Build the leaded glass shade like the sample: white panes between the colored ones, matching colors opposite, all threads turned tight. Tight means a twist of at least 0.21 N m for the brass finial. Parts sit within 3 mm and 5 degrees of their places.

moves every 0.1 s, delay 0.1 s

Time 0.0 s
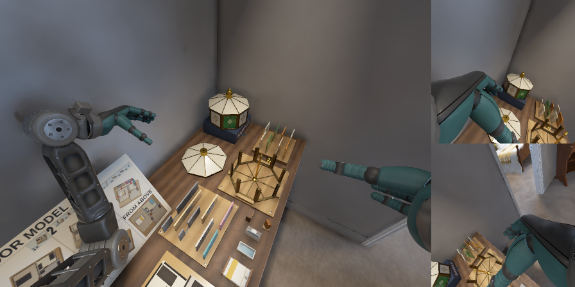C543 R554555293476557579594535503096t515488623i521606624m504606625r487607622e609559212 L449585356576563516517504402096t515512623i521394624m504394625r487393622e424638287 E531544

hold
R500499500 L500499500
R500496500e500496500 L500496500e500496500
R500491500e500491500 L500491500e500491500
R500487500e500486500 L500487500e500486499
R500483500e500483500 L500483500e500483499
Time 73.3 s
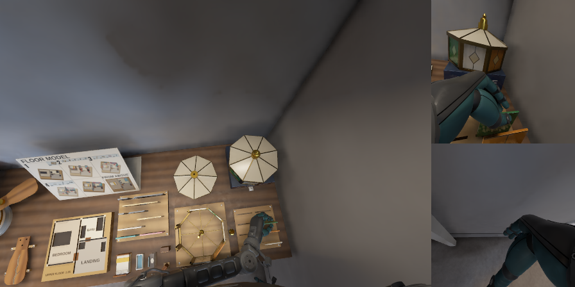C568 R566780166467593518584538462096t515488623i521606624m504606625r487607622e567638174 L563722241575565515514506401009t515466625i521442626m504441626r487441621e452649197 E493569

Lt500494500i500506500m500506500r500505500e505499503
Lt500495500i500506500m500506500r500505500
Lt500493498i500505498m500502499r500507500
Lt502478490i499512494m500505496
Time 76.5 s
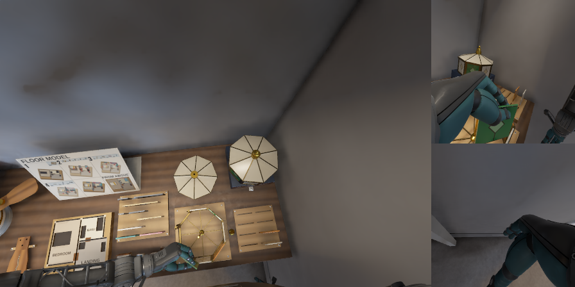C568 R566780166467593518584538462096t515488623i521606624m504606625r487607622e567638173 L475693207569562463442517420000t517460624i522446626m504449625r488451621e369603208 E493569

L485510497e500499502
hold
hold
hold
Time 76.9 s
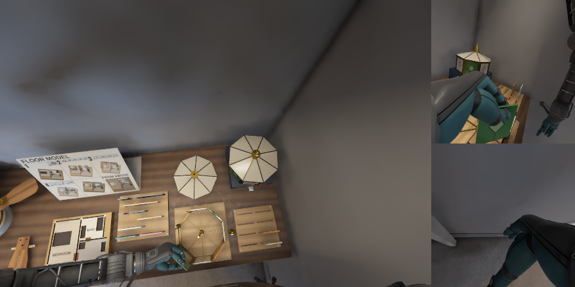C568 R566780166467593518584538462096t515488623i521606624m504606625r487607622e567638174 L469696206567562459438518424000t517460624i522446626m505449625r488451622e368600209 E493569

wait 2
L500502500503501500500
L499505500505502500500
L499506499504502500500
L500506500502501499500
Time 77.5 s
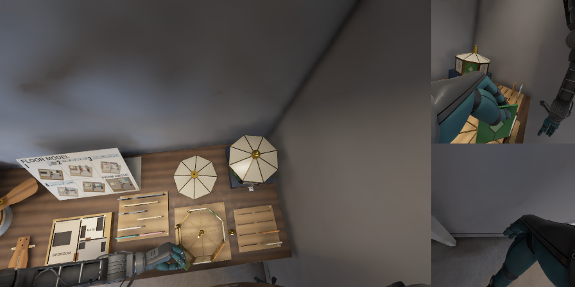C568 R566780166467593518584538462096t515488623i521606624m504606625r487607622e567638174 L469697206567563461437521425000t517460624i522446626m505449625r488451622e369601209 E493569

L500506500
L500507500
hold
hold
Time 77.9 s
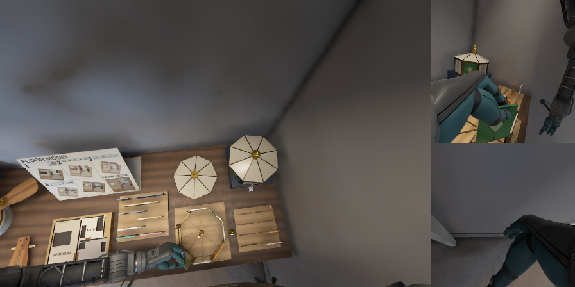C568 R566780166467593518584538462096t515488623i521606624m504606625r487607622e567638174 L469699206567563461436522426000t517460624i522446626m505449625r488451622e370603210 E493569

hold
L499512500500500501500t500466481i497526486m500506497
L499524500
L500531500
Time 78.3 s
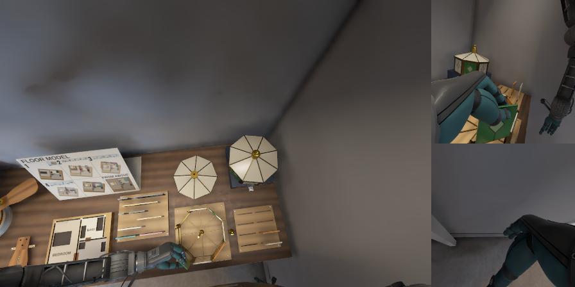C568 R566780166467593518584538462096t515488623i521606624m504606625r487607622e567638174 L469701206567564461436522426000t517460624i522446626m504449625r488451622e370604210 E493569

L500532500500500501500
L500533500
L500531500
L499523500
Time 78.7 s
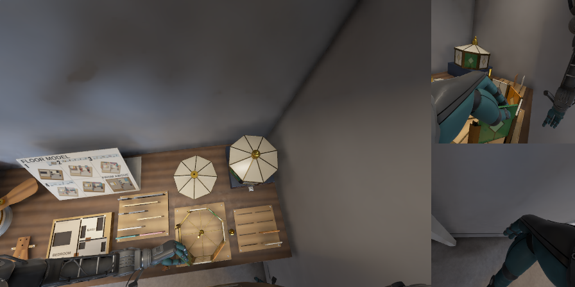C568 R566780166467593518584538462096t515488623i521606624m504606625r487607622e567638174 L469714206566564461436522426000t516460624i521446626m504448625r488451622e376614213 E493569

L499515500t499473488i498520491m500505498r500504498
L499507500t499491497i499507498m500502500r500501499
Lt500501500i500499500m500499500r500499500
Lt500503500i500497500m500497500r501497500
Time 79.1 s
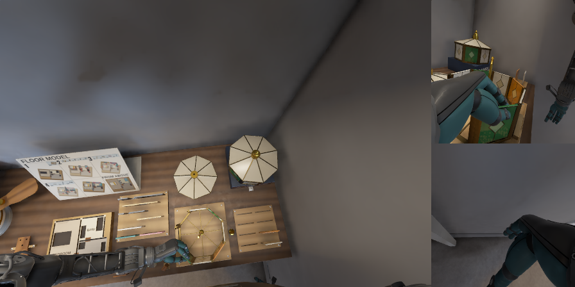C568 R566780166467593518584538462096t515488623i521606624m504606625r487607622e567638174 L469721206566564461436522426000t516460624i521446626m504448625r487451622e380619213 E493569

Lt500505499i500493500m500495499r500495500
Lt499509500i500488500m500489500r500487500
Lt499507500i500493499m500492500r500489500
Lt499504500i500498499r500492500
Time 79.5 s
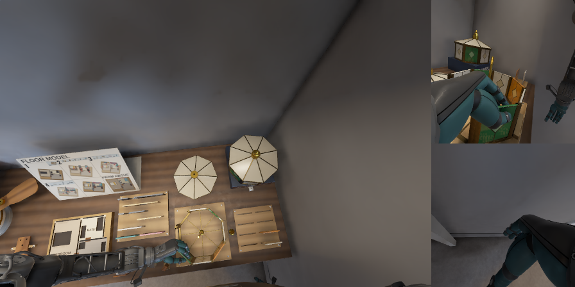C568 R566780166467593518584538462096t515488623i521606624m504606625r487607622e567638174 L469721206566564461436521426010t516466624i521439627m504443625r488445622e380619213 E493569

Li500502499
Lt500499500
hold
hold
L500487500
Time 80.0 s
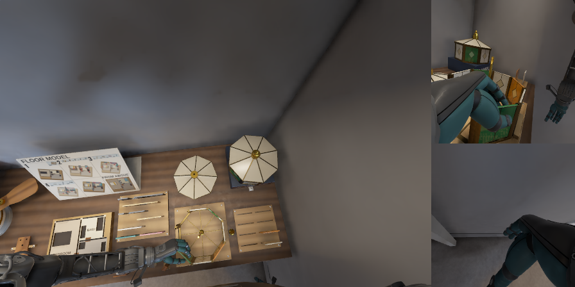C568 R566780166467593518584538462096t515488623i521606624m504606625r487607622e567638174 L469721206566564461436521426017t515469624i521437625m504438625r488437622e380619213 E493569

L501473500
L506463499500498500500
L516463498499496500500
L533474495498491501500e496498482
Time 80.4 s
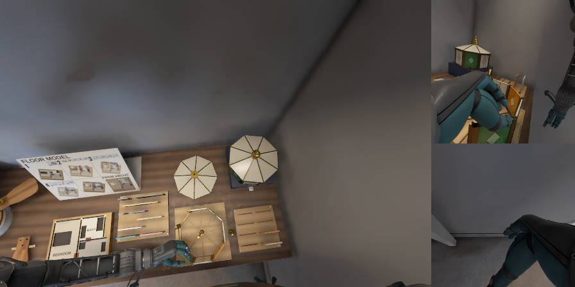C568 R566780166467593518584538462096t515488623i521606624m504606625r487607622e567638174 L470710205566564462437521425016t515469624i521437625m504438625r488437622e375613211 E493569

L547488493497488501500
L556496491496486501500
L558498492496485500500
L557499494497484501500
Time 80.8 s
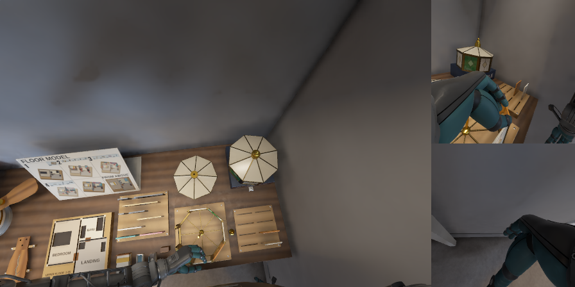C568 R566780166467593518584538462096t515488623i521606624m504606625r487607622e567638174 L489705203571564471450516415016t515469624i521437625m504438625r488437622e377616202 E493569

L556499498497484501500
L556498503496484501500e540527450
L555498510496484502500e546525455
L553499518497484502500
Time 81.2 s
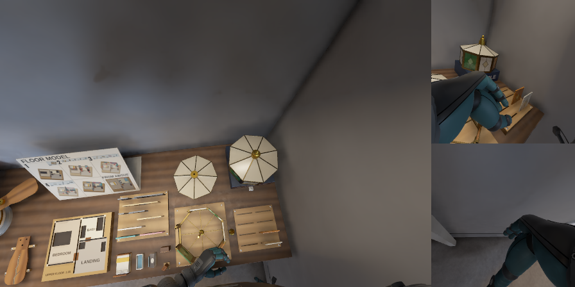C568 R566780166467593518584538462096t515488623i521606624m504606625r487607622e567638174 L513704204576563484471511405016t515469624i521437625m504438625r488437622e391628182 E493569

L551499523497484502500
L548499529497484502500
L546498531497485501500
L545498533497485501500
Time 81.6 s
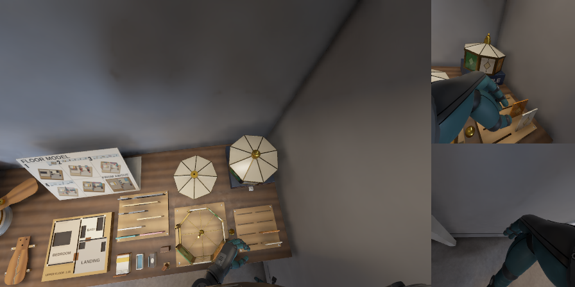C568 R566780166467593518584538462096t515488623i521606624m504606625r487607622e567638174 L533704215576565498492505400016t515469624i521437625m504438625r488437622e412637169 E493569

L543498533497485502500
L537498526497488502500
L526499519498491501500
L513500511
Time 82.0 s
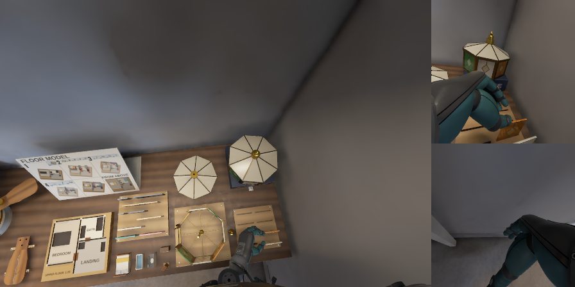C568 R566780166467593518584538462096t515488623i521606624m504606625r487607622e567638174 L549703227575566509511501401016t515469624i521437625m504438625r488437622e433643169 E493569

hold
hold
hold
L508509501498500500500
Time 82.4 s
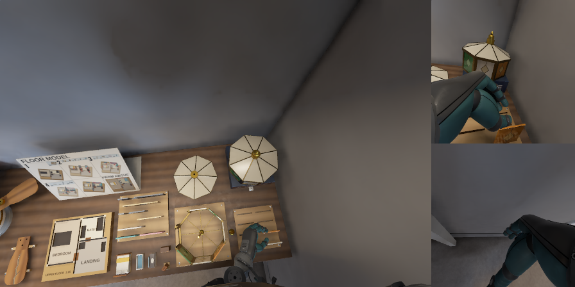C568 R566780166467593518584538462096t515488623i521606624m504606625r487607622e567638174 L551703229574566511513501401016t515469624i521437625m504438625r488437622e438643169 E493569

L516520504497499500500
L524528506496499499500
L525532506495500499500e530506522
L521530504496500500500
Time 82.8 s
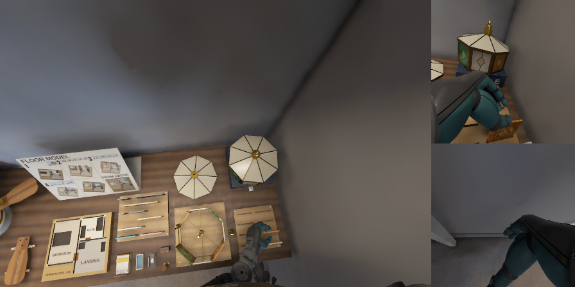C568 R566780166467593518584538462096t515488623i521606624m504606625r487607622e567638174 L558712231575566508514496401016t515469624i521437625m504438625r488437622e445645173 E493569

L516526503497500500500t500496500i500505500m500505500r500505500
L511522500e517503520
L508519500t500496500i500505500m500505500r500505500e511503522
L504512501t500496500i500505500m500505500r500505500e506502515
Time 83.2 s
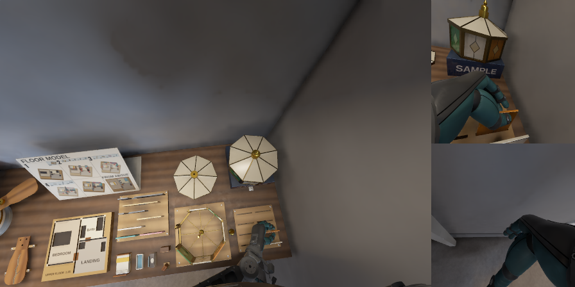C568 R566780166467593518584538462096t515488623i521606624m504606625r487607622e567638174 L564722232575566506514493401009t515466624i521441625m504442625r488441622e455646181 E493569

Lt500496500i500505500m500505500r500505500e502501506
Lt500496500i500505500m500505500r500505500
Lt500496500i500505500m500505500r500504500
Lt501488495i499507497m501503498r500505500
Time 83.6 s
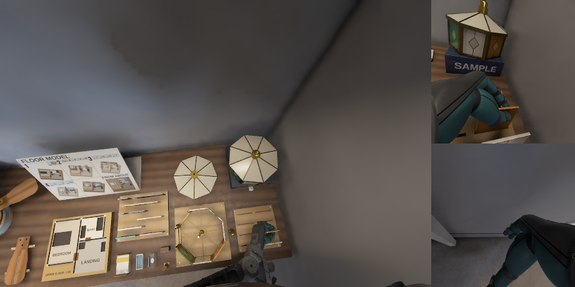C568 R566780166467593518584538462096t515488623i521606624m504606625r487607622e567638174 L565724232575566506514493401002t515463625i521446626m504446626r488446622e456647185 E493569

Lt503474488i499514493m501506496r500504498
Lt505464479i498519489m501509493r501506497
Lt504465481r501507497
L500497499m500510495r501506497
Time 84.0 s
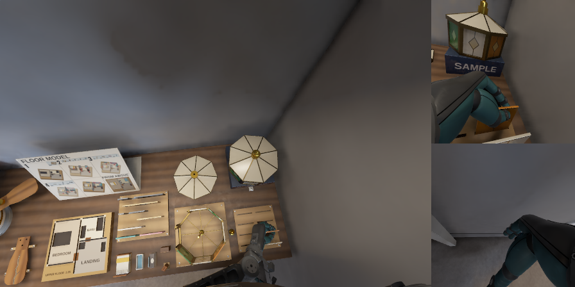C568 R566780166467593518584538462096t515488623i521606624m504606625r487607622e567638174 L565724232575566506514493401000t516460623i522448625m504447625r487447622e456647185 E493569

L500487500i497520490r501507497e491501500
L500473500e485502498
L500458500502500500500e482500490
L500448498503500500500e482498483
